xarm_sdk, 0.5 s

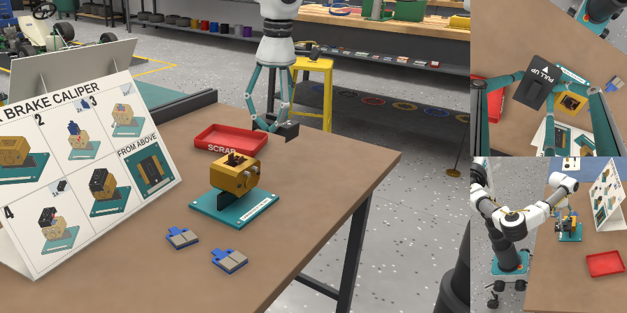R 472 -169 171, 0 1 -100, 7 100 1, 38, tips 0 -56 200, 7 8 195, -7 8 195. Base. Camera 74 613 527, 48 -76 -44, -84 -54 2
arm.set_servo_cartesian([471.6, -169.3, 171.2, 179.6, 0.3, 175.8])
arm.set_gripper_position(187)
arm.move_thumb(0.0, -56.4, 199.9)
arm.move_index(6.6, 7.7, 195.5)
arm.move_middle(-6.8, 7.7, 195.3)
base.move(0.0, 0.0, 0.0)

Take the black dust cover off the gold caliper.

arm.set_servo_cartesian([454.8, -228.0, 50.4, 180.0, -0.1, 175.8])
arm.set_gripper_position(115)
arm.move_thumb(0.0, -33.1, 198.1)
arm.move_index(-1.6, -5.5, 190.3)
arm.move_middle(0.6, -5.5, 190.2)
base.move(-0.1, 0.1, 0.0)
